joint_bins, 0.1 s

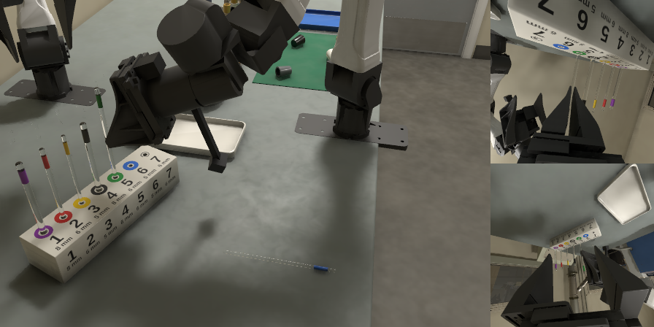R joints 34 -28 113 63 82 -14, 240 -163 190, 36 41 -84, -77 64 -1, 75. L joints 33 1 130 -10 45 -23, 340 -12 115, 12 -93 -36, 99 13 1, 5. Camera 823 287 491, -77 -19 -61, -23 97 0

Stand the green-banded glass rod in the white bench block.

128 128 128 128 128 128 255 128 129 130 125 128 129 1
